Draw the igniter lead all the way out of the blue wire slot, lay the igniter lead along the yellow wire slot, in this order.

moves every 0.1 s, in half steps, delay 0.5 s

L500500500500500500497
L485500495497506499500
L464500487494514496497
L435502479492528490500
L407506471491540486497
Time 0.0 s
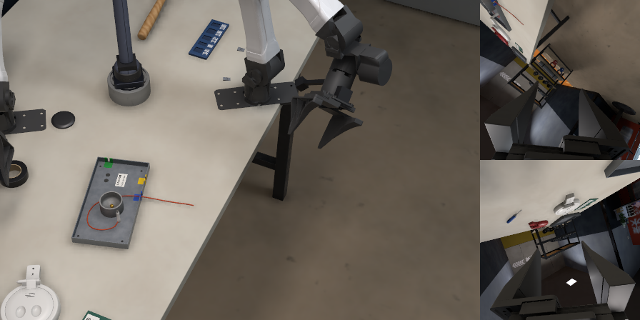C549 R388809493531545416595485527075 L546811537466555424588547495075

L393508468488546483500
L392512466487548481497
L399520466488548483500
L404530464490548484497
L414528461490548482500
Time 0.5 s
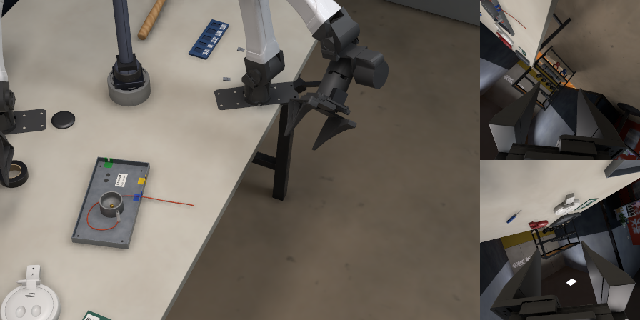C549 R388809493531545416595485527075 L541812535461554426588546487066

L423524457487546481500
L430520457484546480500
L429514455479546478495
L428510451475550477500
L424508448473552478497
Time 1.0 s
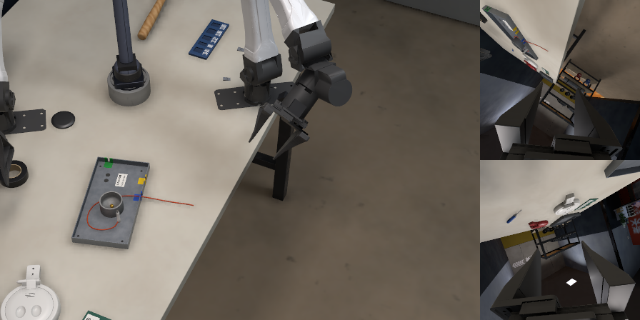C549 R388809493531545416595485527075 L519813530442553438581537455060

L424510448474554480500
L424516455478554480497
L427520462481554481500
L428524466483554481497
L432526471483556481500
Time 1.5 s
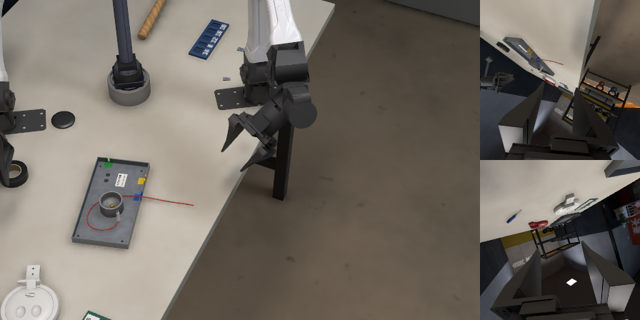C549 R388809493531545416595485527075 L503817526429555455567530432052

L437530478484556480497
L440532481484558480500
L442534485487558481497
L442536487487558481500
L444538490487560481497
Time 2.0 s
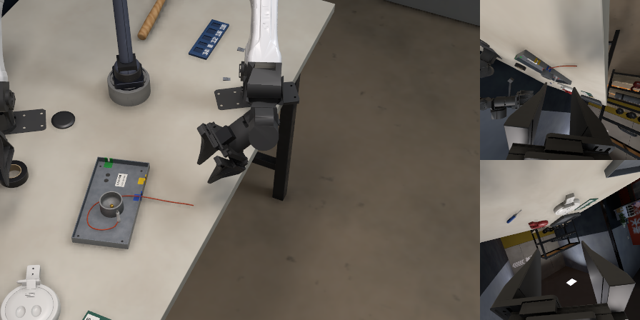C549 R388809493531545416595485527075 L488820520422557474543518411046

L451538494487556481500
L461536497488550483497
L474530499491540486500
L487522500494528489500
L496516499497518491500
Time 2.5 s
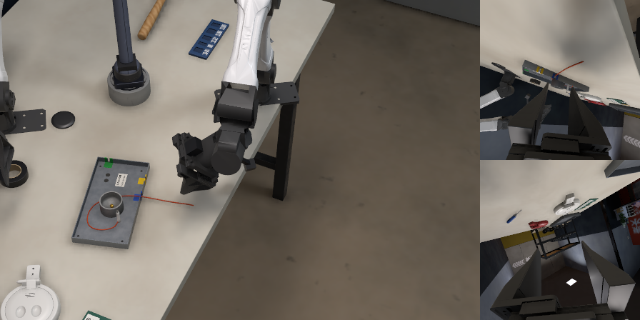C549 R388809493531545416595485527075 L476825515422563494513508401037

L500510500
hold
hold
L491508499494504496497
L484512497489502498495
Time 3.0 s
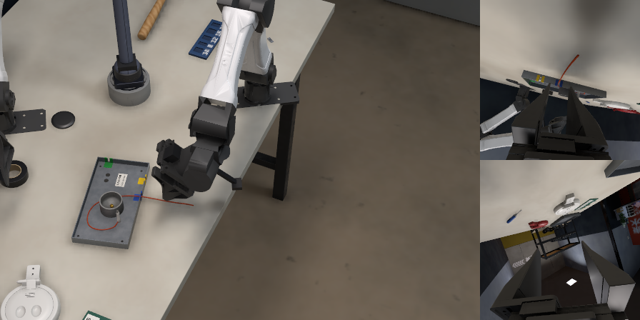C549 R388809493531545416595485527075 L469830514427567509490501401034

L478522499486502496500
L481536500
L488540502492498496500
L492534496495498498495
L497530492
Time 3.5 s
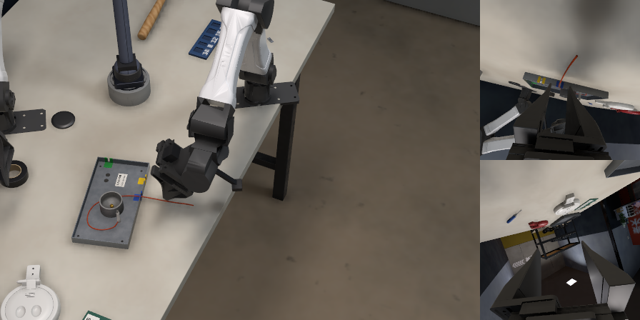C549 R388809493531545416595485527075 L469830515428569510487501401029

L498530494
L499530498
hold
L501526504
L502524506504498494476
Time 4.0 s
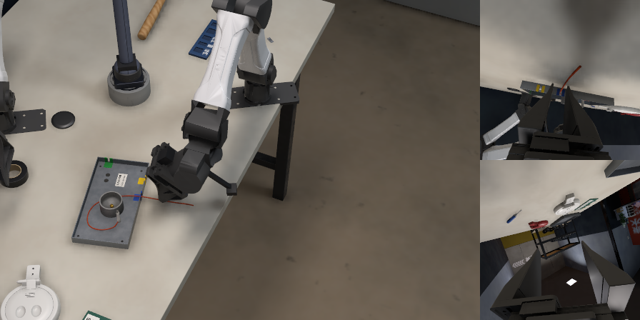C549 R388809493531545416595485527075 L466835516428569508486497401024

hold
hold
hold
hold
hold
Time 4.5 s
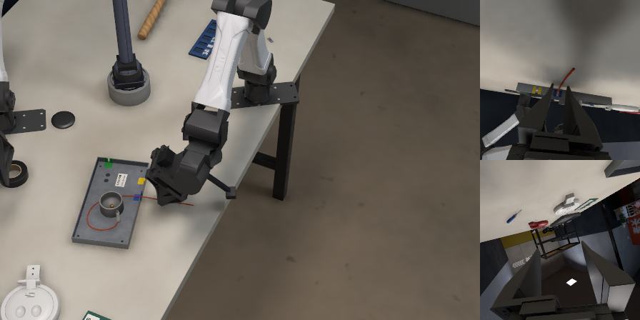C549 R388809493531545416595485527075 L466836515428569507486495401020

L499500503501498497500
L496478501
L492456507499498498500
L488436513499494498500
L480432526498482501500
L474436535495468504500
L475454543496460506500
L480486552500456506500
L484506538501462504500
L488512519
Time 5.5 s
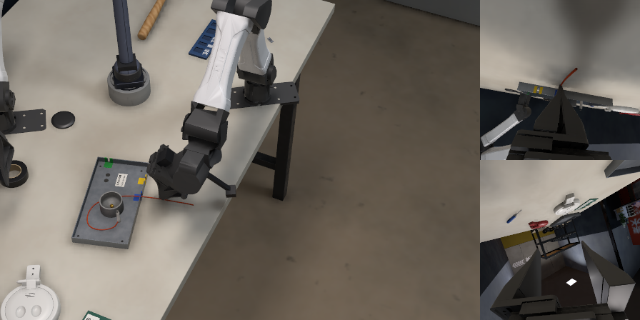C549 R388809493531545416595485527075 L466835516428569508487497401000

L491504503
L494496494
hold
hold
L496490495492496503500
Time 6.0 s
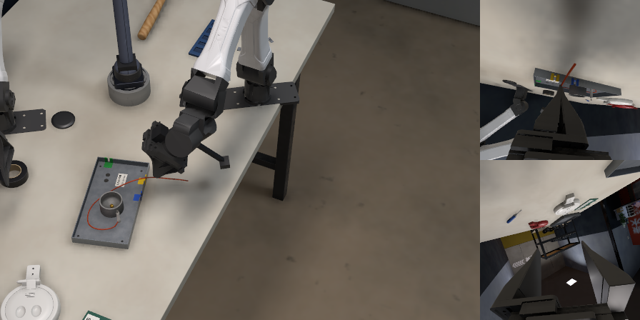C549 R388809493531545416595485527075 L462828525427568497501497400000

hold
hold
L499496503496498501500
L498500507
L498504513497498499500
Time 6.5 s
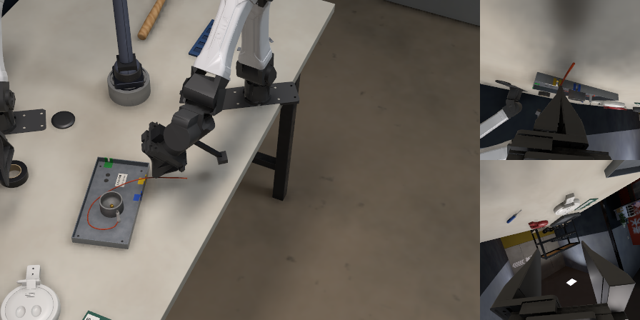C549 R388809493531545416595485527075 L462830526427568492509497400000

L498508518
L500510517
L500512511498498501500
L502514506498498501500
L501516502500498500500
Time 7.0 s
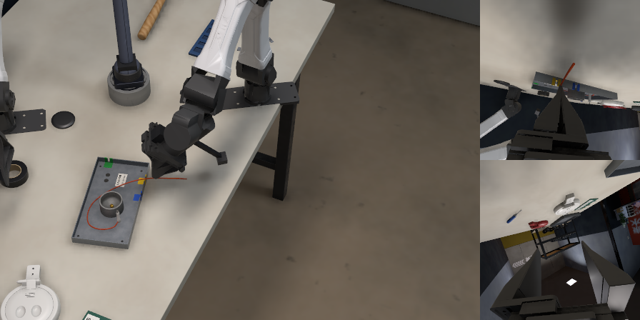C549 R388809493531545416595485527075 L461830526427567491509497401000

L500518500
L501522502501498497526
hold
hold
L502522506
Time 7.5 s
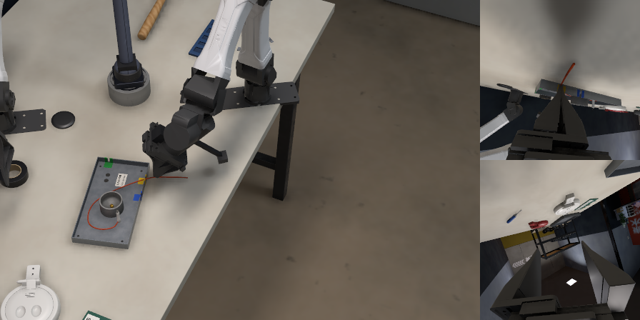C549 R388809493531545416595485527075 L462833529428568492509498400000

L502520506
hold
hold
hold
L501500504501498497505
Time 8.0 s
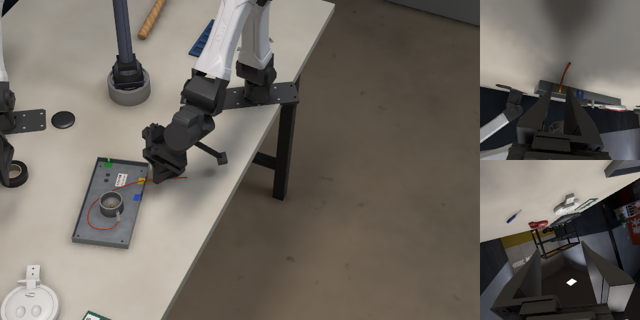C549 R388809493531545416595485527075 L461834529427568491509497400026

L501478502500498500515
L504448501499500503500
L512416498498502505509
L522384496495502510500
L532364495491504516510
L541374502493504515500
L541402515498506513500
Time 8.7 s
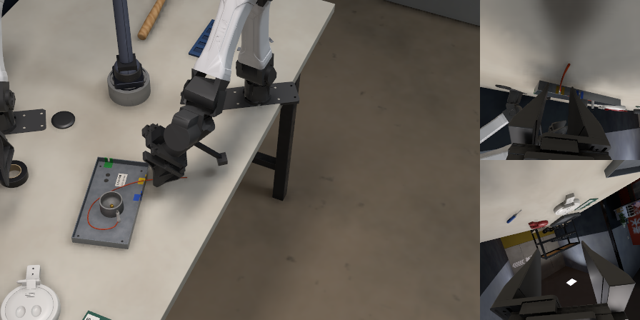C549 R388809493531545416595485527075 L461834529427568491509497400041

L530436523
hold
hold
hold
hold
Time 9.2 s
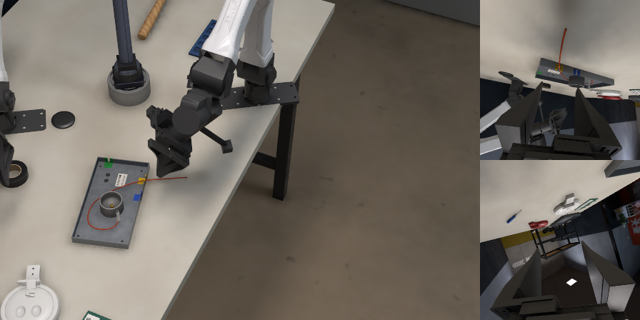C549 R388809493531545416595485527075 L465818526424564487511493401060

hold
hold
hold
hold
hold
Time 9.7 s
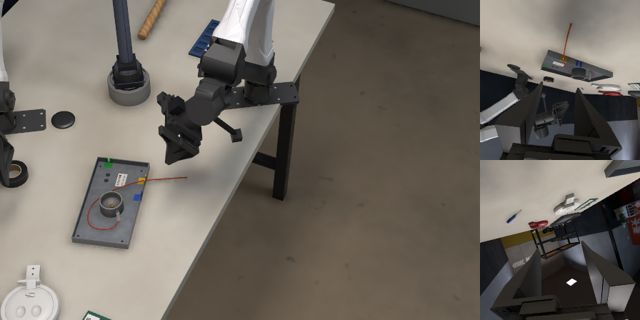C549 R388809493531545416595485527075 L469813529423563490509496401060

hold
hold
hold
hold
hold
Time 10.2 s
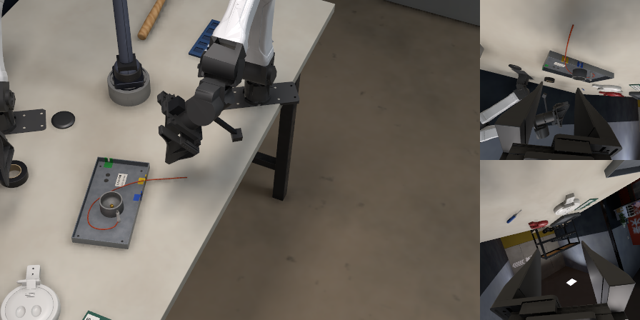C549 R388809493531545416595485527075 L469813530423563491509497400060

hold
hold
hold
hold
hold
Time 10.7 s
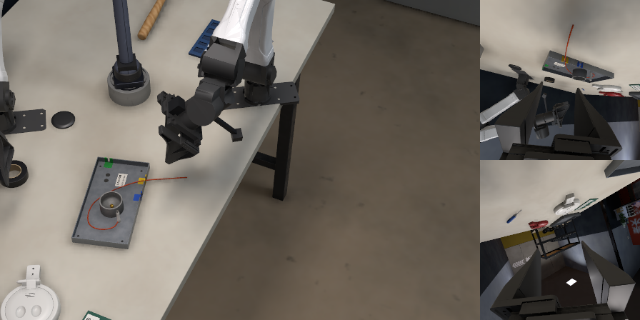C549 R388809493531545416595485527075 L469813530423563491509497400060

done
